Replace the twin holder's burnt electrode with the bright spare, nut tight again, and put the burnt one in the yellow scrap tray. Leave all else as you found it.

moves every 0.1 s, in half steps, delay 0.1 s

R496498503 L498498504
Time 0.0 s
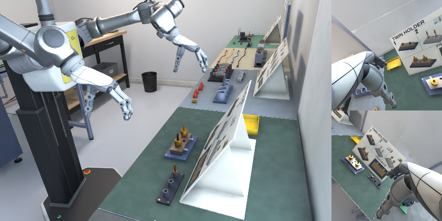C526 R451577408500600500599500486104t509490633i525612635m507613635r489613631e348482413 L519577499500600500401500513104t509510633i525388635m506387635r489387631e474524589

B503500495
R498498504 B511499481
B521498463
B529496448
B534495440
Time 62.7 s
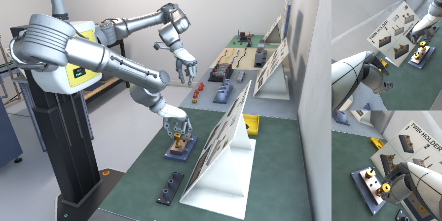C526 R501627448500600500600500507021t516532633i526569635m507569635r489547560e426524398 L516595513500600500427500569011t515468634i516430636m507453580r489457571e502530617

R498512499t491526490
R498508499t491526490
R497508501t491526490
R497506501t491526490
Rt491526490
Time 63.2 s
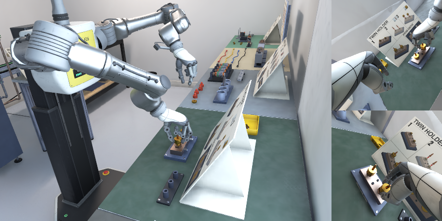C526 R501631449500600500600500508021t516532633i526569635m507569635r489547560e427526398 L515595513500600500427500569011t515468634i516430636m507453580r489457571e502530617

Rt491526490
Rt491526490
Rt491526490
R496500500500516500500t491526490
R496498500500540500500t491526490
R497498501499572502500t491526490e530524520
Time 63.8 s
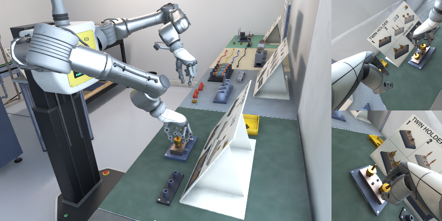C526 R501631449500600500600500494021t516532633i526569635m507569635r489547560e427529398 L516595513500600500427500569011t515468634i516430636m507453580r489457571e502530617

R497498501499600502500t491526490
R497498501498616499500t491526490
R497498501498620499500t491526490
R499498502499620502500t491526490e567536571
R497498501499622502500t491527490
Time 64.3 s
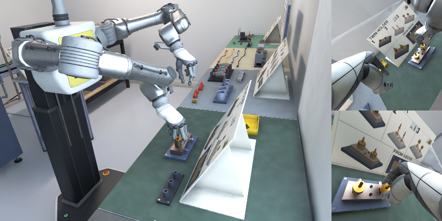C526 R501631449501600501547501412021t515531633i526568635m507568635r489547560e442537411 L516595513500600500427500569011t515468634i516430636m507453580r489457571e502530617

R497498501497622501500t491527490
R497498501499620502500t491527490
R497498501501620503500t491527490e539534560
R497498501501618503500t491527490e533512558
R497498501500620500500t491527490e527514548
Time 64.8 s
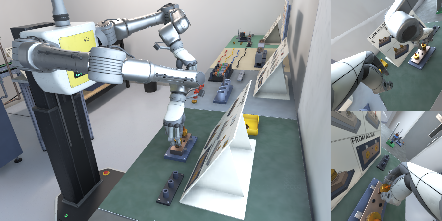C526 R501631449500600500441500419021t515531633i526568635m507568635r489547560e452546426 L516595513500600500427500569011t515468634i516430636m507453580r489457571e502530617

R498498499500618500500t491527490
R498498499500618500500t491527490
R498498499501618498500t491526490
R498498499501618498500t491526490
R496498498501618498500t491526490
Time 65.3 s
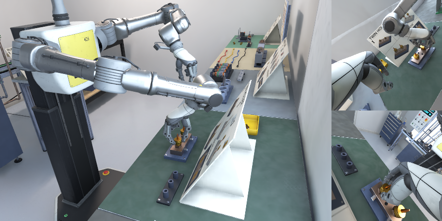C526 R501631449500600499401500517021t516531633i526568635m507568635r489547560e451557425 L516595513500600500428500569011t515468634i516430636m507453580r489457571e502530617

R496498498501618498500t491526490
R496498498501618498500t491526490
R496498498501620498500t491526490
R496498498502620496500t491526490
R496498498502620496500t491526490
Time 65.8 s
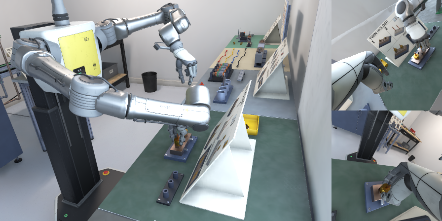C526 R501631449499600499471501596021t515531633i526568635m507568635r489547560e433563404 L515595513500600500427500569011t515468634i516430636m507453580r489457571e502530617

R496498498502618496500t494523493i498488496m500489496
R496498498502600496500t496511497i499494498m500495498e426496444
R496498500502574496500t500499500i499500500m499500500
R496498500502542496500i500501500m499500500
R497498501499516497500m500501500
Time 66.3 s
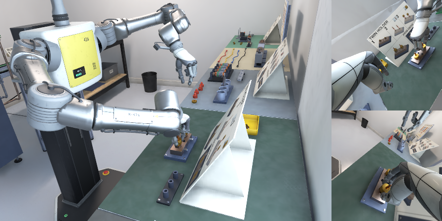C526 R501631449499600501548500588024t515529633i526570636m507570635r489547560e416561391 L515595513500600500427500569011t515468634i516430636m507453580r489457571e502530617

Rt500500499i500501500
R497498501t500498500i499501500m501501500
R497498501501500498500t499494500i499506500m500506500r500499502
R497498501501494498500t499494501i499508500m500508500r500498505
R496498498500474500500t499496501r500499506
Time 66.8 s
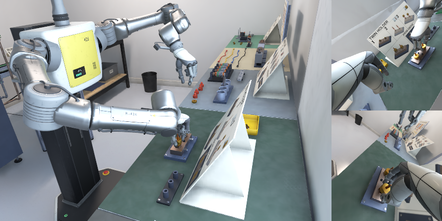C526 R501631448500600500548500588035t514525633i526576636m507576635r489546562e416561391 L515595513500600500428500569011t515468634i516430636m507453580r489457571e502530617

R498498499500448500500i500502500m500502500r500499506
R500500500498416499500r500499505
R499500502497392501500r500498504
R501498503499382502500r500499503
R502496505499380502500
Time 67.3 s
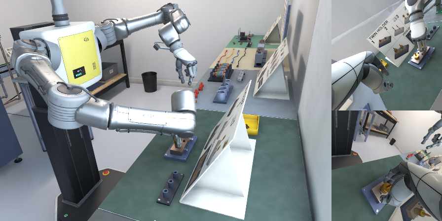C526 R501632448501600501472500596038t514523634i526578636m507578635r489544570e432565403 L516595513500600500427500569011t515468634i516430636m507453580r489457571e502530617

R500496504497380501500r500500501
R498496504497380501500
R498496504497380501500
R498496504496380500500
R496496503496378500500
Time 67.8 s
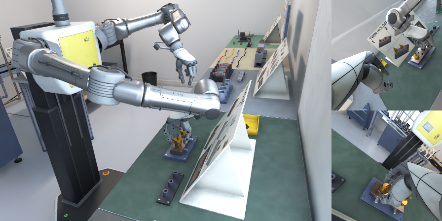C526 R501631449501600502402500518038t514523634i526578636m507578635r489544571e450558425 L516595513500600500427500569011t515468634i516430636m507453580r489457571e502530617

R496496503496378500500e528446541
R496498500496378500500e521434529
R496496498496380500500
R496496498498380499500
R495498497498380499500
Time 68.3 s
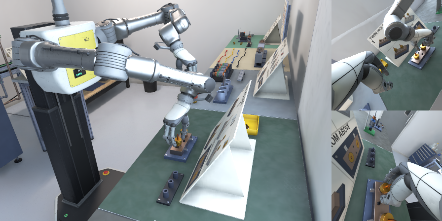C526 R501631449500600501441501419038t514523634i526578636m507578635r489544571e453542428 L516595513500600500427500569011t515468634i516430636m507453580r489457571e502530617

R495498497498382499500
R496496498500382500500
R496496500500380500500
R496496500500380500500
R495498497500382500500
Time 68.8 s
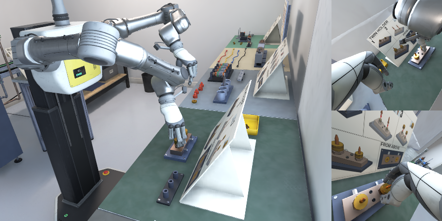C526 R501631449499600500547500412038t514523634i526578636m507578635r489544571e446528418 L516595513500600500428500569011t515468634i516430636m507453580r489457571e502530617

R496496498501382498500
R496498498503382499500 L498498499
R495498497503388499500t500502500i500497500m500498500
R497496496504410497500t501506500i500494500m500494500
R499496497504438497500t501509500i500491500m500491500e485474494
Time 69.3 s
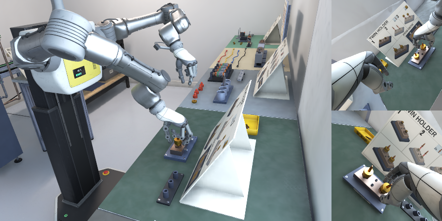C526 R500631449499600499600501494034t514525634i526575636m507576635r489544571e432520405 L516595513500600500427500569011t515468634i516430636m507453580r489457571e502530617

R501498498503470499500t502511500i500489500m500489500
Rt501505500i500498500m500498500
Rt500504498i499497498m499498498r500500499
R496498500t501513495i498495497m499495496r500500497
R496498500501506498500t502519493i498490496m499491495
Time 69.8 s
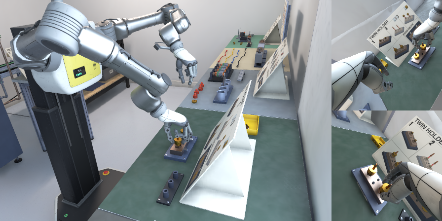C526 R500631449500600500600500508023t516532634i526571635m506571635r489544570e432517406 L516595513500600500427500569011t515468634i516430636m507453580r489457571e502530617

R497498501500526500500t501517494m500491496r500500497
R497496501500552500500t501518495i498488497m500490497r500500497
R497496501500582500500t501518495r500500497
R499498502500608500500t501518495r500500497e550536539
R499498502498618499500t501518494r500501497
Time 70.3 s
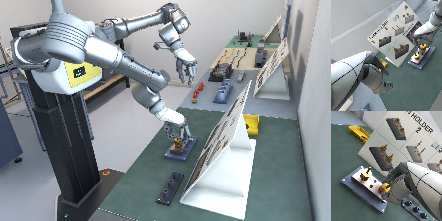C526 R501631449500600501588501452021t516532634i526570635m507570635r489544565e437524408 L516595513500600500427500569011t515468634i516430636m507453580r489457571e502530617

R499498502497620501500t501519494r500501497
R499498502497620501500t501519494i499490497m500492497r500501497
R499498502497622501500t501519494
R499498502499620502500t501519494r500501498
R500498500500620500500t501519494
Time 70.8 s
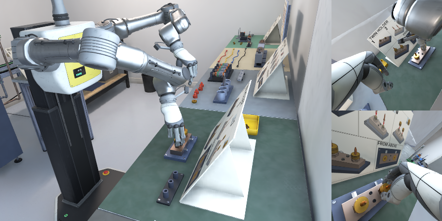C526 R501631449500600500496500400021t516532634i526570635m507570635r489545561e450537423 L516595513500600500427500569011t515468634i516430636m507453580r489457571e502530617

R498498499500620500500t500519494r500502499
R498498499500620500500t500519494
R498498499500620500500t500519494e513548527
R498498499500620500500t500519494e510540521
R498498499500620500500t500519494
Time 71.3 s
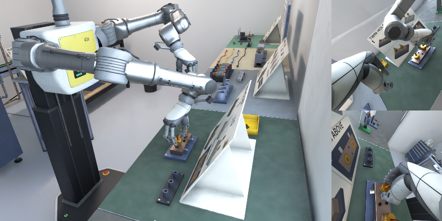C526 R501631449500600500408500460021t516532634i527570635m507570635r489547560e454550429 L516595513500600500427500569011t515468634i516430636m507453580r489457571e502530617

R499498497501618498500t500519494
R497498496501618498500t500519494
R497498496501620498500t500519494
R496498498501620498500t500519494
R496498498503618499500t500519494
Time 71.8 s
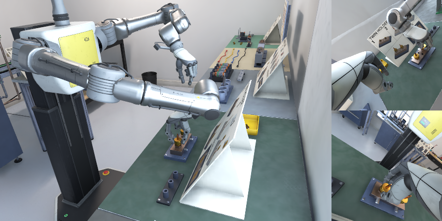C526 R501632449500600499423501564021t516532634i527570635m507570635r489547560e445560417 L516595513500600500427500569011t515468634i516430636m507453580r489457571e502530617

R495498497503620499500t500519494
R495498497501620498500t500519494
R495498497502620496500t500519494
R496498498502614496500t500513496i498493498m500494498
R496498500502592496500t500504499i499498499m500498499
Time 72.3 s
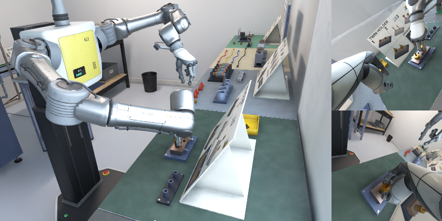C526 R501632448499600499522501598021t516532634i527570635m507570635r489547560e422561395 L515595513500600500427500569011t515468634i516430636m507453580r489457571e502530617

R496496500502562496500t500499500i500501500m500501500
R497496501502532496500
R497498501t500499500
Rt500499500i500501500m500501500
Rt500497500i500503500m500503500
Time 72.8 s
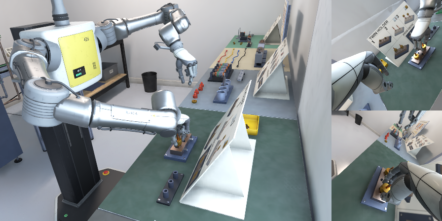C526 R501631448500600500550500587026t515530634i527572636m507572635r489547560e417558391 L516595513500600500427500569011t515468634i516430636m507453580r489457571e502530617

Rt499494500i500507500m500507500r500498504
R497498501500488500500i499505500r500499505
R497498501500466500500m500503500r500499506
R499500502500434500500r500499506
R502500501498404499500r500499505
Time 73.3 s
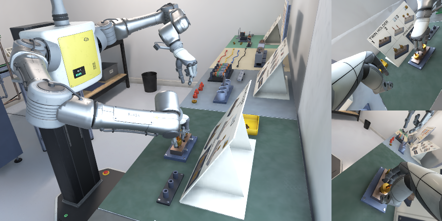C526 R501632448500600500526500597037t514524634i526578636m507578635r489545567e420561394 L515595513500600500427500569011t515468634i516430636m507453580r489457571e502530617

R501500503498386499500r500498504
R501496503499380502500
R500496504499380502500
R500496504497380501500r500500501
R498496504496380500500
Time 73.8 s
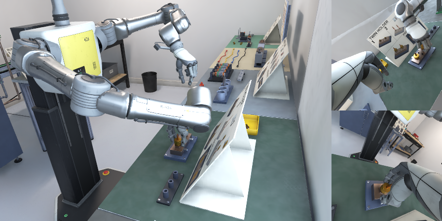C526 R501632448501600502427499568038t514524634i526578636m507578635r489543571e443562415 L516595513500600500427500569011t515468634i516430636m507453580r489457571e502530617

R498496504496380500500
R496496503496380500500
R497496501496380500500
R497496501496380500500
R496496500496380500500
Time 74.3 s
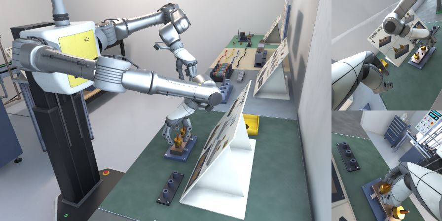C526 R501632449501600501406501465038t514524634i526578636m507578635r489543571e453551429 L516595513500600500427500569011t515468634i516430636m507453580r489457571e502530617

R496496500496380500500
R496496498497380501500
R496498498498380499500
R495498497498380499500
R495496497500380500500
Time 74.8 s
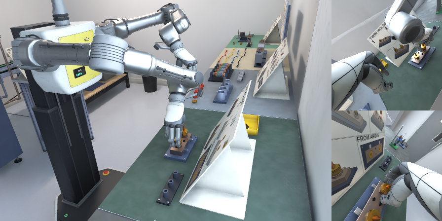C526 R501632449500600500490500400038t514524634i526578636m507578635r489543571e451536424 L516595513500600500428500569011t515468634i516430636m507453580r489457571e502530617

R496496498500380500500
R496496498501382498500e457454449
R496496500501382498500
R496496498501382498500
R495498497503380499500e442470446
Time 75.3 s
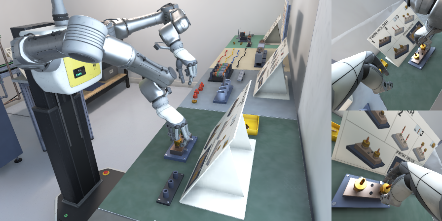C526 R501632449499600499585500447038t514524634i526578636m507578635r489543571e439524411 L516595513500600500428500569011t515468634i516430636m507453580r489457571e502530617

R496498495503394499500t500503500i500496500m500496500
R497496496503420499500t501506500i500493500m500493500
R498496499503452499500t501509501i500490500m500490500
R500496500503480499500t502510501i500489500m500489500
R498498499503496499500t501504500i500498499m500499499
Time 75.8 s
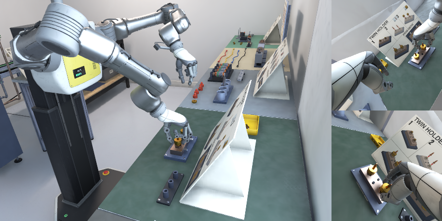C526 R501631449500600499600500508023t515531635i526570636m507570636r489543571e432517406 L516595513500600500427500569011t515468634i516430636m507453580r489457571e502530617

Rt500506497i499497498m500497497r500500499
Rt501514494i498494497m499494496r500500497
R497500501500512500500t501519493i498489497m499490496
R497498501500534500500t501517494r500500497
R497498501500566500500t501518495i498488497m500490497r500500497e517530506
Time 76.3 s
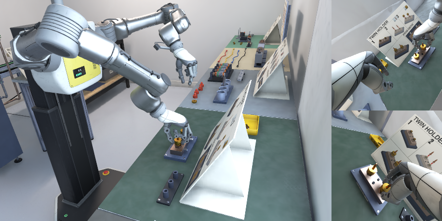C526 R500632449500600500600500496021t516532633i526570635m506570635r489544568e432520405 L516595513500600500427500569011t515468634i516430636m507453580r489457571e502530617

R497498501500596500500t501518495r500500497
R499498502500614500500t501518495i498489497r500500497e558534550
R499498502498620499500t501518494r500501497
R499498502497620501500t501519494r500501497
R499498502497620501500t501519494r500501497
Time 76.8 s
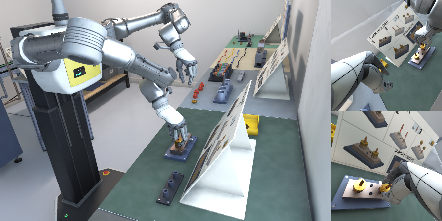C526 R501632449500600501551500414021t515531634i526569635m506569635r489544564e444529416 L516595513500600500427500569011t515468634i516430636m507453580r489457571e502530617

R497498501499620502500t501520494r500501497
R499498502499620502500t501520494
R499500502499622502500t501520494r500501499
R497498501500620500500t501519494r500501499
R498498499500620500500t501519494
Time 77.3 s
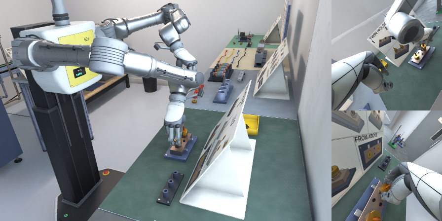C526 R501632449500600500445500417021t516532634i526569635m506569635r489546561e453544427 L516595513500600500427500569011t515468634i516430636m507453580r489457571e502530617

R498498499500618500500t501519494
R498498499500618500500t501519494
R498500499501618498500t501519494
R498500499501618498500t501519494
R496498498501618498500t500519494
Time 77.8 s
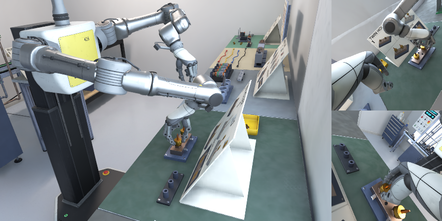C526 R501632449500600500401500512021t516532634i526570635m507569635r489546560e451558426 L516595513500600500428500569011t515468634i516430636m507453580r489457571e502530617

R497500496501618498500t500519494
R497500496500618500500t500519494
R496498498501620498500t500519494
R496498498501620498500t500519494e416512410
R495498497501620498500t500519494
